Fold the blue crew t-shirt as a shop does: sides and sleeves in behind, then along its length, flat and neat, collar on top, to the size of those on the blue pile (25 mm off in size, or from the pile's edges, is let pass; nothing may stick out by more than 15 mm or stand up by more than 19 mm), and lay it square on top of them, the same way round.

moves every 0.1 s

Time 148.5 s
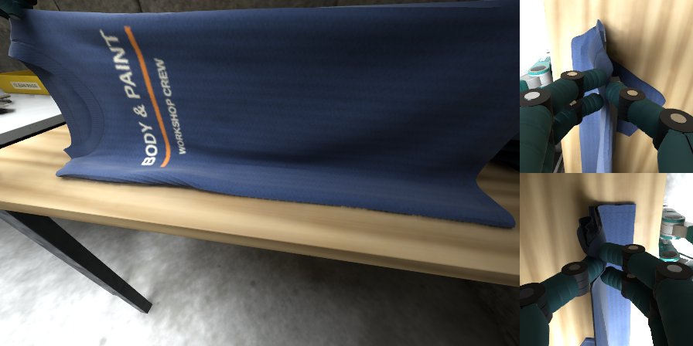C538 R577488301498600491484491402000t500489645i512502645m488502647e626437250 L419487327499600492516508598000t500507646i512492647m488491647e378445274 E505538

R502514514498500500500 L502513513498500500500
R502514514498500500500 L502514513498500500500
R502514514498500500500 L502515514498500501500
R502515514 L502515514
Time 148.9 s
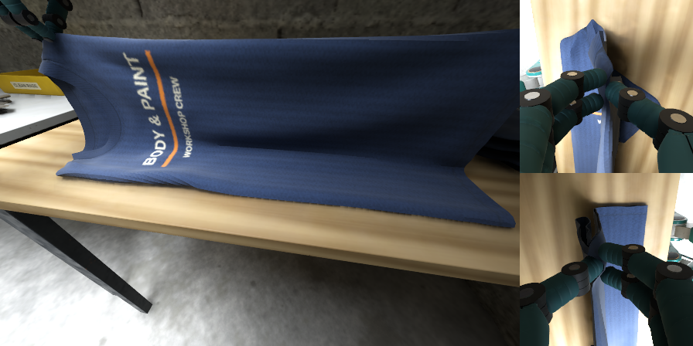C538 R578495308498599488484487402000t500489645i512502645m488502647e623440256 L420494334498599488516512598000t500507646i512492647m488491647e382449280 E505538

R502516514499500501500 L502516514499500500500
R502516514498500501500 L502517514498500500500
R503516514498500500500 L502517514498500501500
R503516515498500500500e492504512 L503516515498500501500
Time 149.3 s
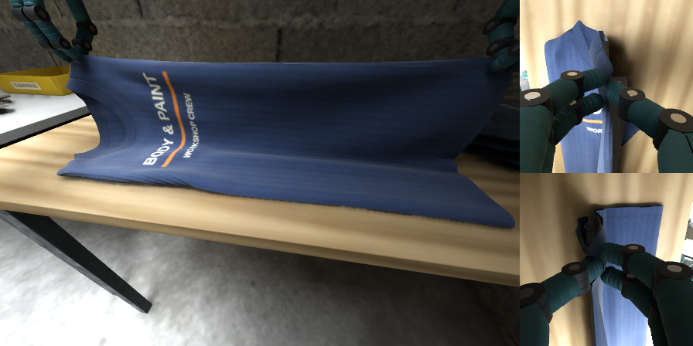C538 R579502314497599485484484402000t500489645i512502645m488502647e621444261 L421501340498599485516515598000t500507646i512492647m488491647e387453285 E505538

R502516515e492505512 L502516515e513505512
R502516516499500500500 L502517515499500501500
R503517516498501500500 L502516516499500500500
R503518516 L503517516499500500500
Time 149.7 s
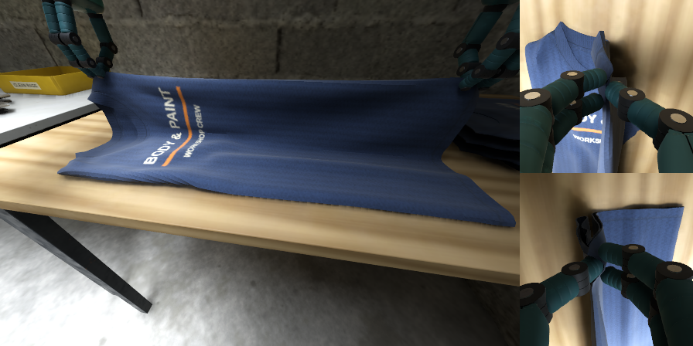C538 R580509321497598482484481403000t500489645i512502645m488502647e617447266 L422508347497598482516518597000t500507646i512492647m488491647e393455290 E505538

R502517516 L502517516
R502516516 L503516516
R502516517 L503516516
R503517517501500500500 L503516517
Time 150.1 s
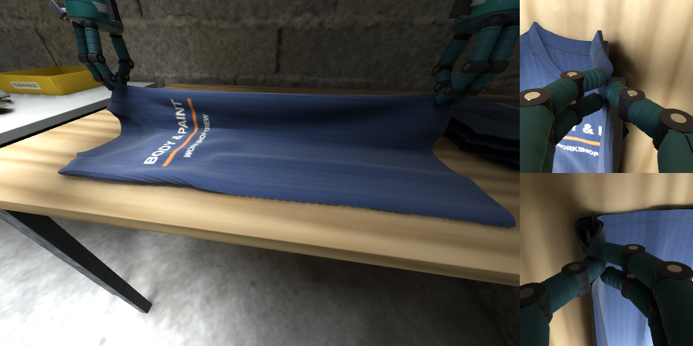C538 R581516328497598481484481403000t500489645i512502645m488502647e613452271 L423515354497598481516519597000t500507646i512492647m488491647e400459295 E505538

R503516516 L502516516501500501500
R502515515 L502515515
R502514514501500500500 L502514514502501500500
R502514514503500500500 L502513513503501500500
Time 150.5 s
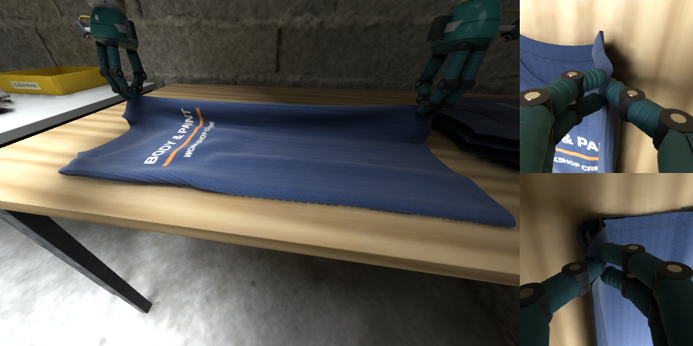C538 R582523335497598482484482403000t500489645i512502645m488502647e608456276 L424522361497598483516518597000t500507646i512492647m488491647e409462299 E505538

R502513513504500499500 L502512513503500500500
R501511511503500499500 L502512511503500500500
R501511510503500499500 L502511511504500499500
R502511510503500499500 L501511510504500499500
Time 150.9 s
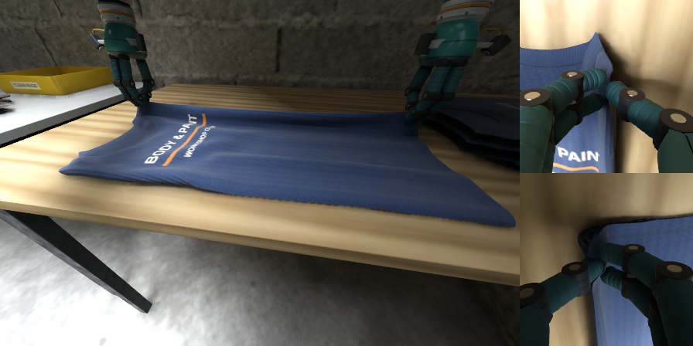C538 R583529340498599487484486402000t500489645i512502645m488502647e606459278 L425527366498599487516513598000t500507646i512492647m488491647e414465300 E505538

R501510509503500500500e497502502 L501509509503500500500
R501509508503500500500 L501508508503500500500
R501507508503500500500 L502508507503500500500
R501506507503500500500 L501507507
